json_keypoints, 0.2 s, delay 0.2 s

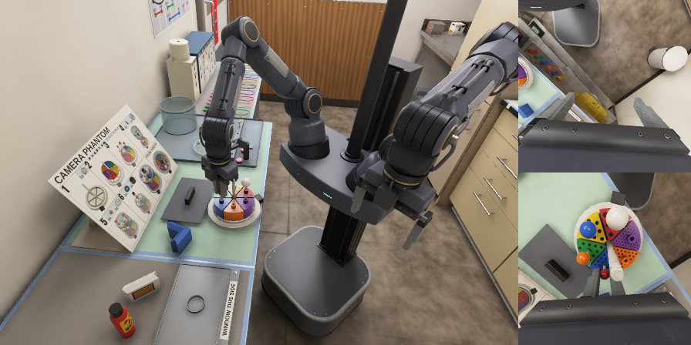R 485 -128 113, 0 0 -100, -16 99 0, 17. L 397 324 307, 0 0 -100, 0 100 0, 110. Base. Camera 854 459 758, -52 -58 -63, -76 64 4
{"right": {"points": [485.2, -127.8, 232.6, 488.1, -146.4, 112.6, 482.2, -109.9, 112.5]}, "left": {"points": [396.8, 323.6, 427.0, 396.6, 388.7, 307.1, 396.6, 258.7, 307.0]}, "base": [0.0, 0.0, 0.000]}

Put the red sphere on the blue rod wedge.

{"right": {"points": [485.5, -128.3, 228.8, 489.4, -154.4, 108.9, 481.1, -103.1, 108.7]}, "left": {"points": [397.4, 323.4, 427.0, 397.3, 388.5, 307.1, 397.2, 258.5, 307.0]}}
